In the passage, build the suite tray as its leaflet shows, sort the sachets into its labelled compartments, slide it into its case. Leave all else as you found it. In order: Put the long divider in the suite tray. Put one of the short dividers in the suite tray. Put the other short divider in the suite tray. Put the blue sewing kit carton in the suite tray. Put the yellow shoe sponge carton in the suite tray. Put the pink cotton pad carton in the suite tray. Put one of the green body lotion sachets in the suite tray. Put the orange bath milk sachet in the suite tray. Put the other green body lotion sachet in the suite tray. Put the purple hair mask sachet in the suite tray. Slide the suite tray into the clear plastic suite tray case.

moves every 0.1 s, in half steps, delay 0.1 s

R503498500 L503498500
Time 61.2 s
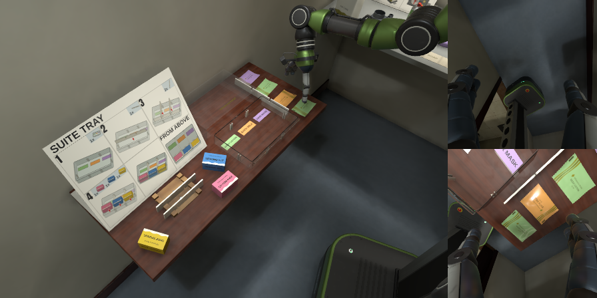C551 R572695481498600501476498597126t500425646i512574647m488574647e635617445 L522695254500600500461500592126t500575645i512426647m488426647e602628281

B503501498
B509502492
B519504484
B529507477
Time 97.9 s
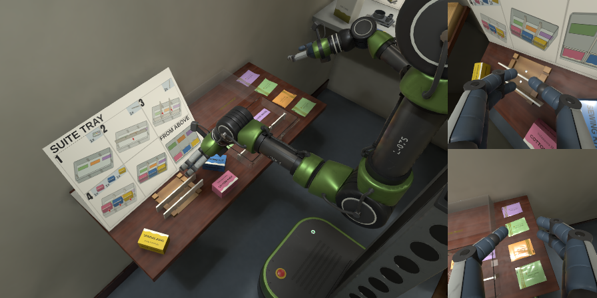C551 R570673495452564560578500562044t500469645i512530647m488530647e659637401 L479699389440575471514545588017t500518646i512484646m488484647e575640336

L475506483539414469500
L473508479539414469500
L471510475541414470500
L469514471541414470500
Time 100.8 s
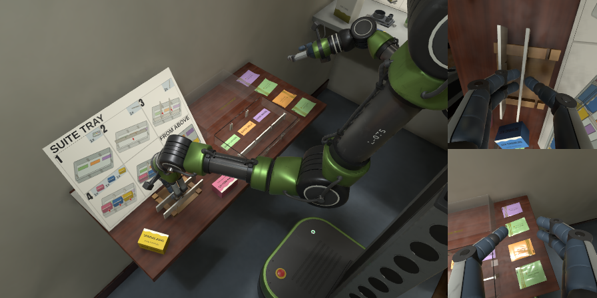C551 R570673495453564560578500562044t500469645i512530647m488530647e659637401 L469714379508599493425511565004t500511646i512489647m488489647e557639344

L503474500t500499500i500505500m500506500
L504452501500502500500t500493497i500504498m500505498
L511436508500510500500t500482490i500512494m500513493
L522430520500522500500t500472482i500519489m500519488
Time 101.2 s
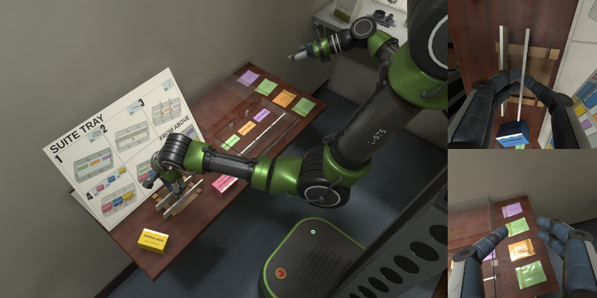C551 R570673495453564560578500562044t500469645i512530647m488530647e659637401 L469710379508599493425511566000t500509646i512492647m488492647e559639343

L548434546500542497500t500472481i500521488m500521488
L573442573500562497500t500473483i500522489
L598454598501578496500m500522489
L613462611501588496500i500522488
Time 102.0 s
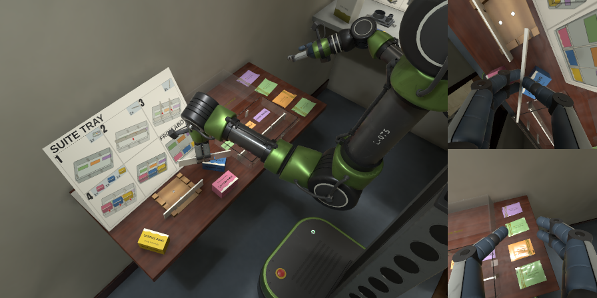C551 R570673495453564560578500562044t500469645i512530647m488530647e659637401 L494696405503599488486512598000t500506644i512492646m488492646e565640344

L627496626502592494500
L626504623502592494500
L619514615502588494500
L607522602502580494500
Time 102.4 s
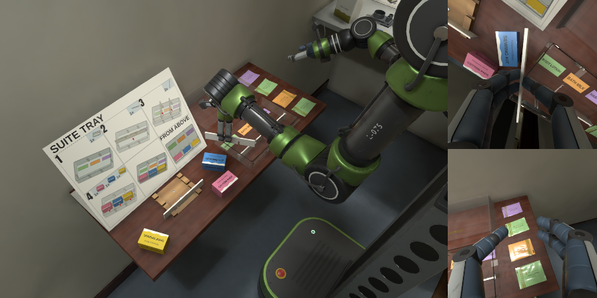C551 R570673495453564560578500562044t500469645i512530647m488530647e659637401 L513696424499599487535512593000t500506644i512492646m488492646e563639350

L581530576501564496500
L557532552502546497500
L531526529
Lt500475485m500523488
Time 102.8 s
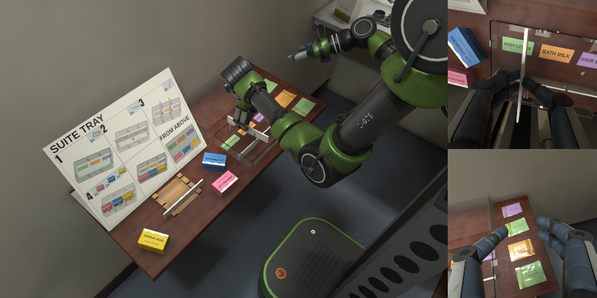C551 R570673495453564560578500562044t500469645i512530647m488530647e659637401 L525700436497599488564512576000t500506644i512492646m488492646e561638356

L505504503501504498500
hold
hold
hold
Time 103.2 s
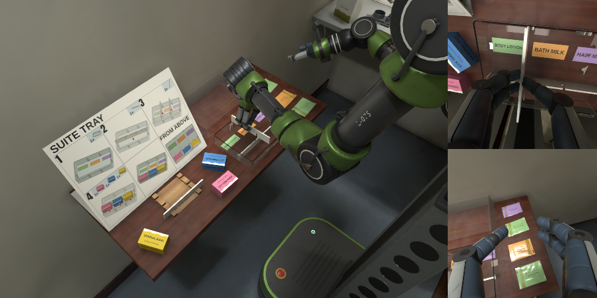C551 R570673495452564560578500562044t500469645i512530647m488530647e659637401 L527701437497599488566511574000t500506644i512492646m488492646e561638357

L502502501
L502504504498502503500
L504508505
L502510504498502503500
L502514501
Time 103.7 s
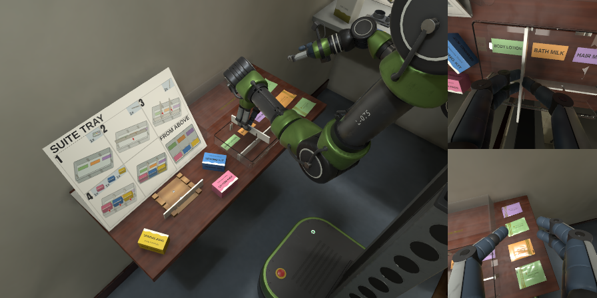C551 R570673495452564560578500562044t500469645i512530647m488530647e659637401 L527702438496599487567512573000t500506644i512492646m488492646e561637358

L499514502499500502500
L497514500
L497512500
L500514500502500501500
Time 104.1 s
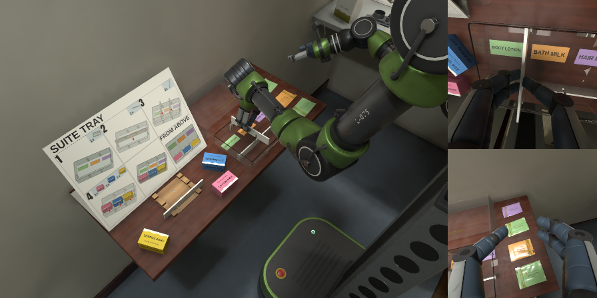C551 R570673495452564560578500562044t500469645i512530647m488530647e659637401 L526705438495599486567513573000t500506644i512492646m488492646e560637359

L501514498
L502514497503500502500
L502514497504500505500
L502514497505500506500
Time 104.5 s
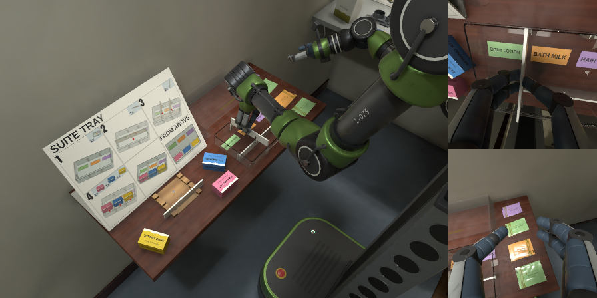C551 R570673495452564560578500562044t500469645i512530647m488530647e659637401 L526707438495599487567513573000t500506644i512492646m488492646e561637358

L505514496505500506500
L503514495
L502514497
L502516497502500501500
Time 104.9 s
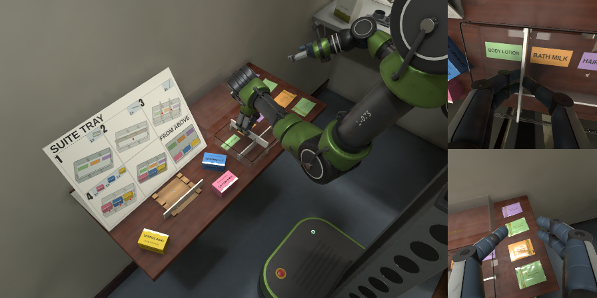C551 R570673495452564560578500562044t500469645i512530647m488530647e659637401 L527709438492599490566513574000t500506644i512492646m488492646e562638357

L501516498
L501514498502500501500
L501514498t500476486i500523488
L501514498
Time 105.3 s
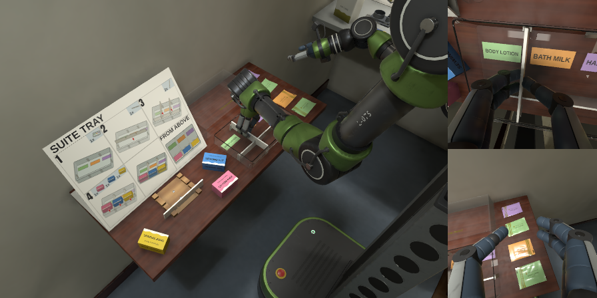C551 R570673495452564560578500562044t500469645i512530647m488530647e659637401 L527712438491599490566513574000t500506644i512492646m488492646e562638357

L501514498
L501514498
L501514498
L501512498
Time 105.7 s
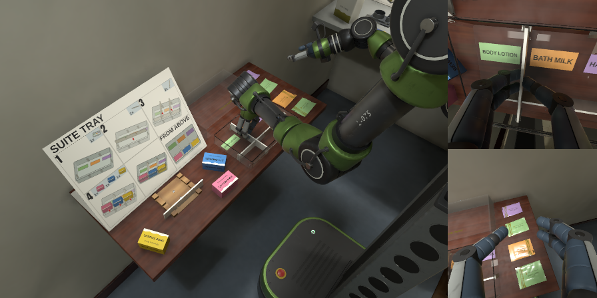C551 R570673495452564560578500562044t500469645i512530647m488530647e659637401 L527714438491599491566513574000t500507645i512492646m488492646e562638357

L501508498
L501498498
hold
hold
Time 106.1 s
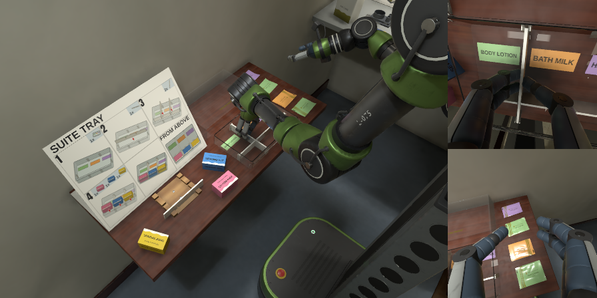C551 R570673495452564560578500562044t500469645i512530647m488530647e659637401 L527715438491599491566513574000t500507645i512492646m488492646e562638357

hold
hold
hold
R494496515496498499500 L501500498t500484492i500516493m500516493
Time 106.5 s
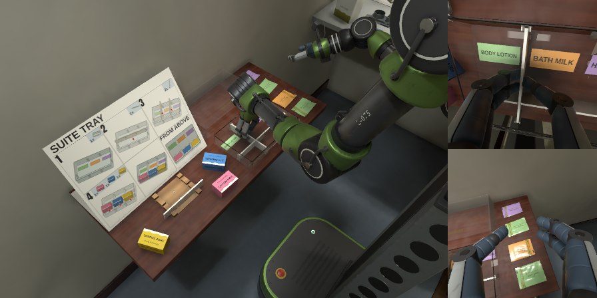C551 R570673495452564560578500562044t500469645i512530647m488530647e659637401 L527715438491599491566513574000t500507645i512492646m488492646e562638357

R489494534492498497500 L501502498t500496499i500504499m500504499
R494492554490500493500 Lt500501500i500499500m500499500
R507490563494504491500 Lt500502500i500498500m500498500
R538486564503510492500 Lt500503499i500497499m500497499
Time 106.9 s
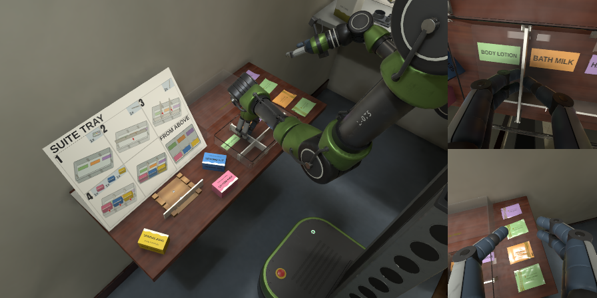C551 R569672502454568557578500562044t500469645i512530647m488530647e654639408 L527715438491599491566513574002t500509645i512490647m488490647e562638357

R566484556511516495500 L501498498t500506500i500495500m500495500
R584482559510520500500 L502476497t500509500i500493500m500493500
R585478560507522505500 L501450496500498500500t500507500i500495500m500495500
R574480554503520507500 L493434485500490500500t500504500m500497500
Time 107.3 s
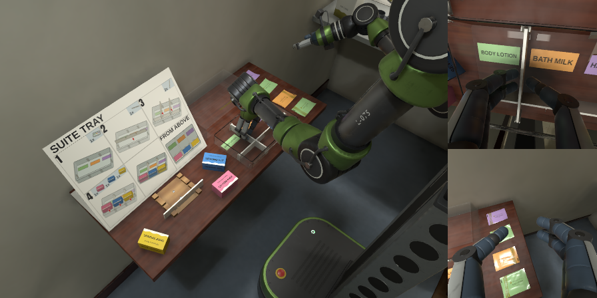C551 R580670512460566564583497555044t500469645i512530647m488530647e652639407 L527713438491599491566513574015t500516645i512484646m488484646e562638356

R560486540501518508500 L480430473500476500500
R538492522501514506500 L456440445500456500500
L433450414500436500500
R509496501 L413462388502422501500
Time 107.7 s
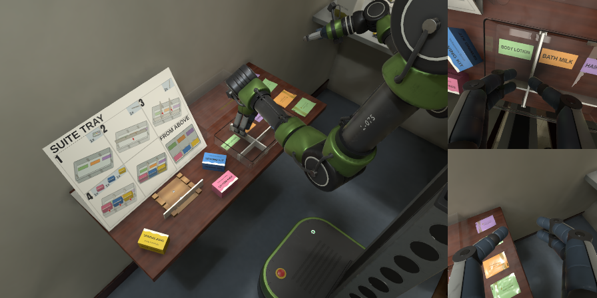C551 R588668517463564567588500548044t500469645i512530647m488530647e651639406 L521703431493599489551513585017t500517645i512483646m488484646e564639351

L401470372502414501500
L397480364502412501500
L394486362502410501500
L392494361500412500500
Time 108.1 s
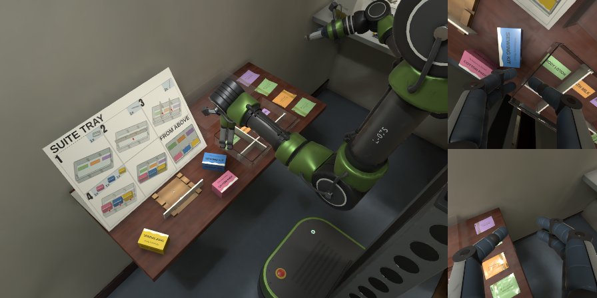C551 R588668517463564567588500547044t500469645i512530647m488530647e651639406 L506699411499599489507511599017t500517645i512483646m488484646e569640342

L391500360500412500500
L391508360499412502500
L392514361500410503500
L399522368500414503500
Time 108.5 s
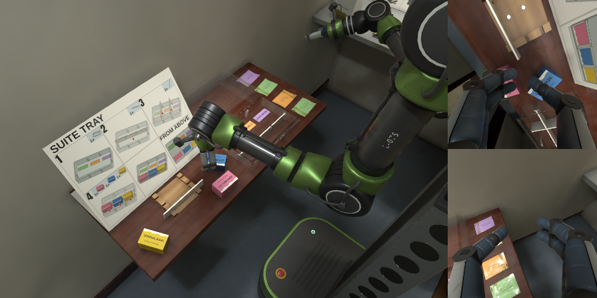C551 R588668517463564567588500547044t500469645i512530647m488530647e651639406 L489700390505599490461511591017t500517645i512483646m488484646e570640340

L411528384499420502500
L433534411499436502500
L455536439499456502500
L475528466499474502500
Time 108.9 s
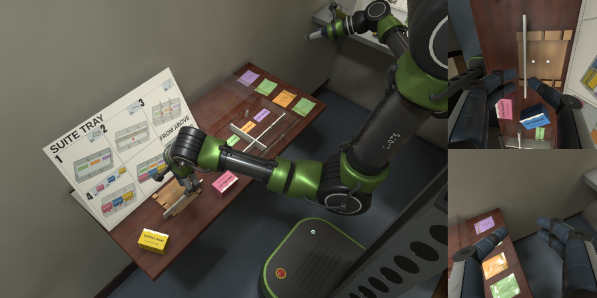C551 R588668517464564567588500547044t500469645i512530647m488530647e651639406 L477704375508599493430510570017t500517645i512483646m488484646e567640340

hold
hold
L500502497499500502500
L501500498
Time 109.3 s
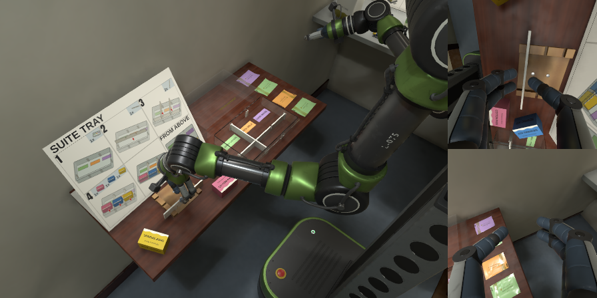C551 R588668517464564567588500547044t500469645i512530647m488530647e651639406 L475707373508599493426510566017t500517645i512483646m488484646e566640341

hold
L503500502
L511510512
L517522524
L518536523500498500500
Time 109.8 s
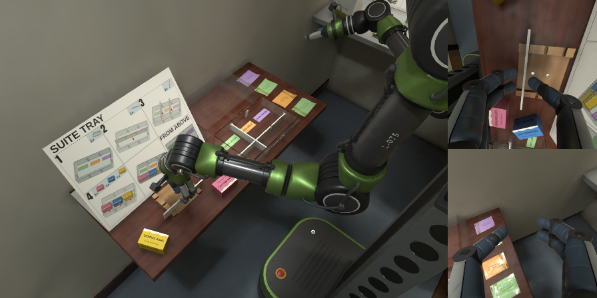C551 R588668517464564568588500547044t500469645i512530647m488530647e651639406 L476708374508599493426510567017t500517645i512483646m488484646e566640341

L513542516
L505534506
L502520501
L501508498
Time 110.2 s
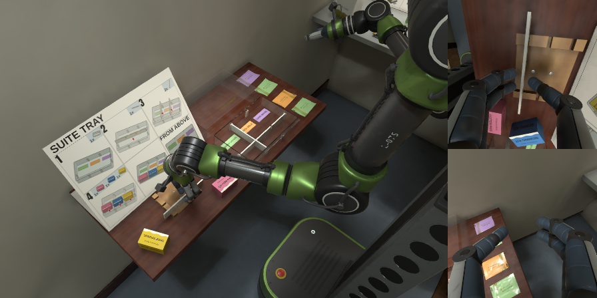C551 R588668517464564567588500547044t500469645i512530647m488530647e651639406 L477713376508599493426511566017t500517645i512483646m488484646e566640341

hold
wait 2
L503500500t500497500i500503500m500504500
Li500504500
L501502498t500496500m500505500
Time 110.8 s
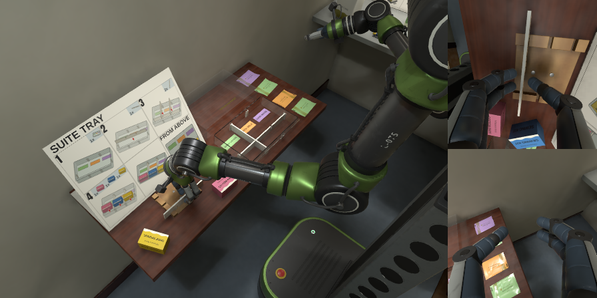C551 R588668517464564568588500547044t500469645i512530647m488530647e651639406 L477714376508599493426511566015t500516645i512484646m488485646e566640341

Lt500496500i500504500m500505500
Li500504500m500505500
L500494500t500496500i500504500m500505500
L502474501t500496500i500504500m500505500
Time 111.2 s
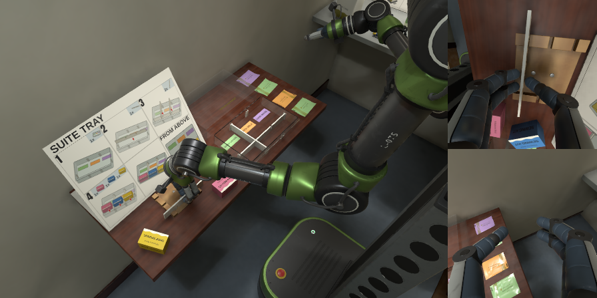C551 R588668517464564567588500547044t500469645i512530647m488530647e651639406 L477714376508599493426511566005t500512645i512489646m488490647e566640341

L502452501499504502500i500504500m500505500
L501440508496520509500t500501500i500504500m500500499
L503436517493540517500t500499500i500501500m500502499
L504438529489560526500t500489495i500508496m500509496
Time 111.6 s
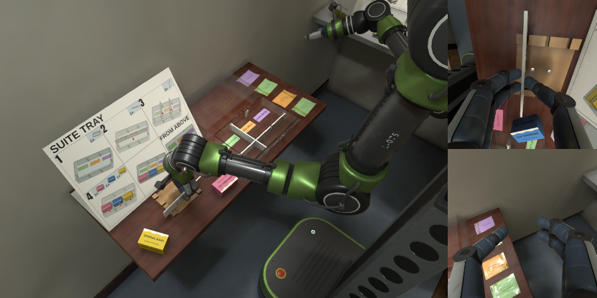C551 R588668517464564568588500547044t500469645i512530647m488530647e651639406 L477708377505600492429509570002t500511646i512492647m488492647e568640340

L507440539486574534500t500478488i500514492m500517492
L512446542484582537500t500472482i500520488m500522488
L515452545484584540500t500474483i500520489
L522460545481586541500t500475485m500522488
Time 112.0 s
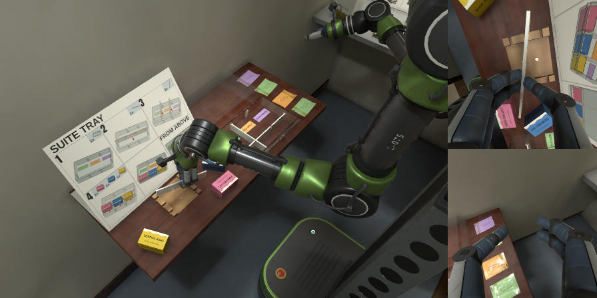C551 R588668517464564568588500547044t500469645i512530647m488530647e651639406 L478699383483598486459506591000t500508644i512493645m488494646e574640338

L528466544481586541500t500476486
L535472544479586541500
L542478544479586541500
L548484546478586538500
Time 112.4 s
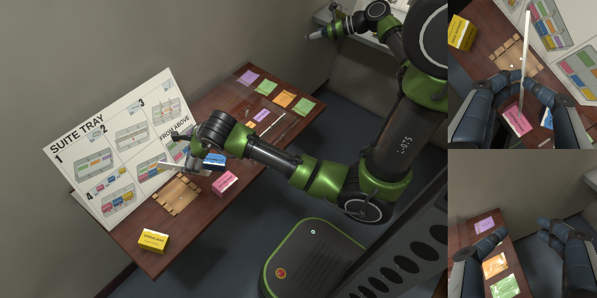C551 R588668517464564568588500547044t500469645i512530647m488530647e651639406 L481693390456589490503512599000t500508644i512493645m488494646e581639334

L553490547475586536500
L557496547473586535500
L560498550471586534500
L565502553471586531500
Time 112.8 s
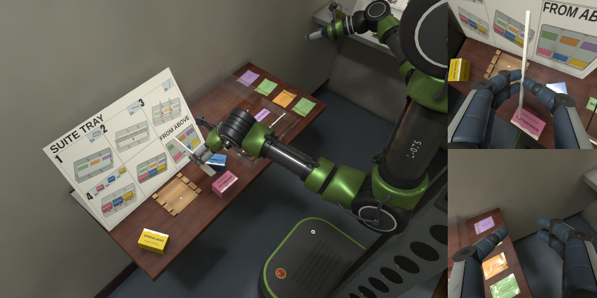C551 R588668517464564567588500547044t500469645i512530647m488530647e651639406 L489692398438578504542530586000t500508644i512493645m488494646e586638328

L566506556469586530500
L568506560469586527500
L566508563467588526500
L568508567466588525500
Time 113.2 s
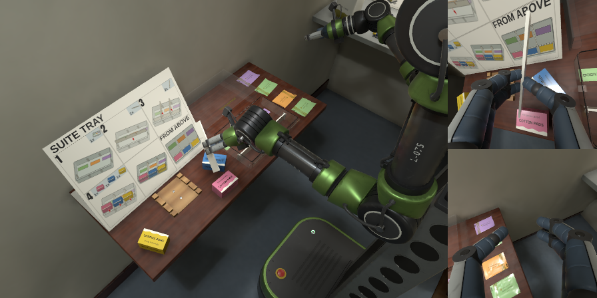C551 R588668517464564567588500547044t500469645i512530647m488530647e651639406 L499692407431569522568551552000t500508644i512493645m488494646e586638325

L567506569464588524500
L567504571464586524500
L565502575464586524500
L565500578464586524500
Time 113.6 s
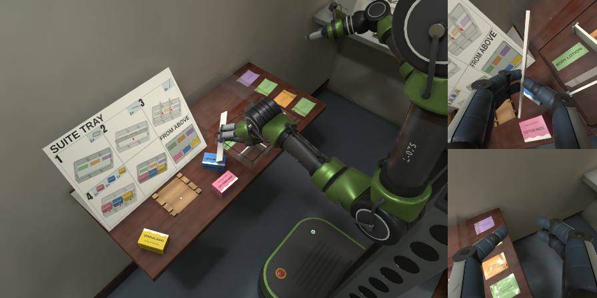C551 R588668517464564568588500547044t500469645i512530647m488530647e651639406 L509693418437566540574567506000t500508644i512493645m488494646e581639326

L565500578462586522500
L566496580462586522500
L566494580461586521500
L567492581461586521500
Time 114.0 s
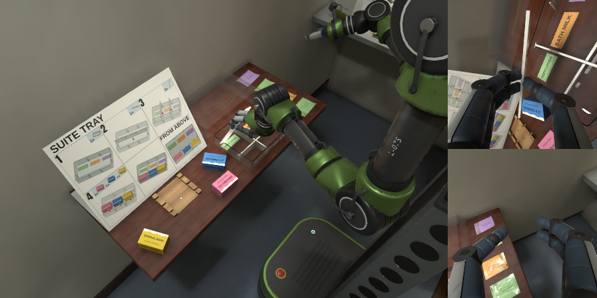C551 R588668517464564567588500547044t500469645i512530647m488530647e651639406 L519694431451569553557572460000t500508644i512493645m488494646e575640333

L567490579459584520500
L568490577457584519500
L567490576456584521500
L563492571456584518500
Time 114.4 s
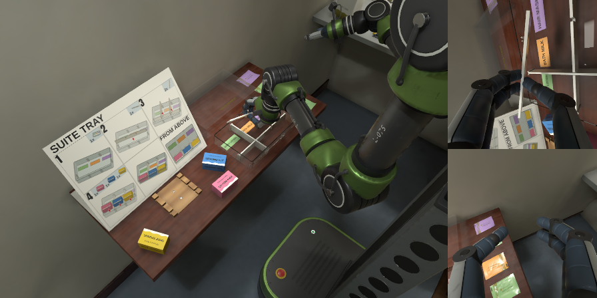C551 R588668517464564567588500547044t500469645i512530647m488530647e651639406 L530693444468576556522563426000t500508644i512493645m488494646e570640346

L560496564452584516500
L553502554450582512500
L545510544450582509500
L532522527448578505500
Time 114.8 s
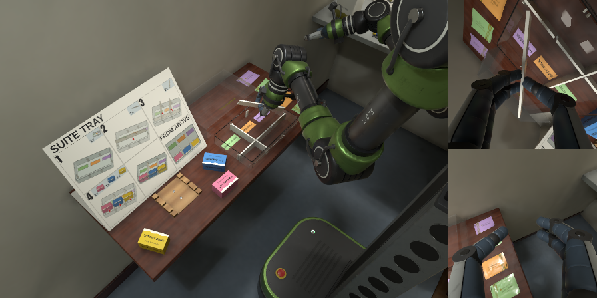C551 R588668517464564567588500547044t500469645i512530647m488530647e651639406 L539693454485588546480542412000t500508644i512493645m488494646e568637361

L520530514447576502500
L506534499452566498500
L498534489459554496500t500477487i500521489m500523488
L493528485469540495500
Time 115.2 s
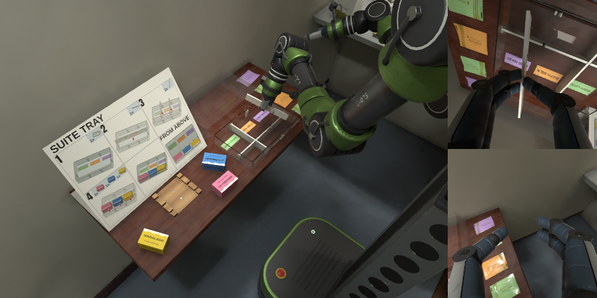C551 R588668517464564567588500547044t500469645i512530647m488530647e651639406 L543698456498597524445519419000t500508644i512493645m488494646e567633373

L493520485478526497500
L495512489
hold
hold
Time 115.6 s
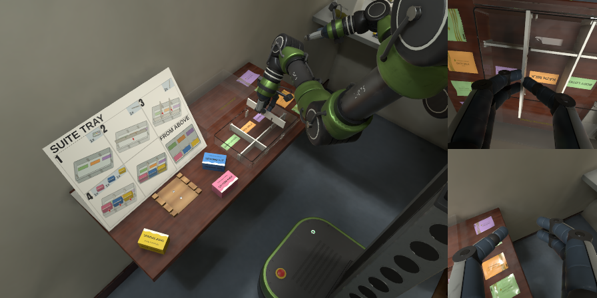C551 R588668517464564567588500547044t500469645i512530647m488530647e651639406 L542701454502599512434510426000t500508644i512493645m488494646e566632376

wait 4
L499498494
hold
hold
L500500497
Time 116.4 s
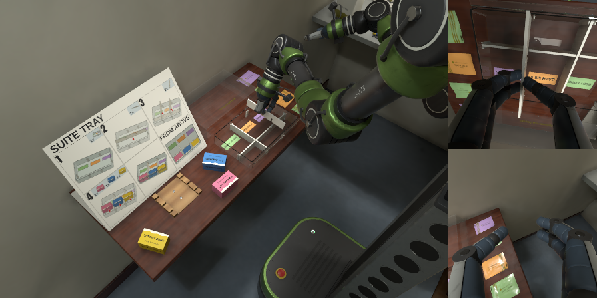C551 R588668517464564567588500547044t500469645i512530647m488530647e651639406 L542701454502599511434510426000t500508644i512493645m488494646e566632376

hold
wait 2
L500498497501502498500
L500500497505504496500
L501504496509506491500
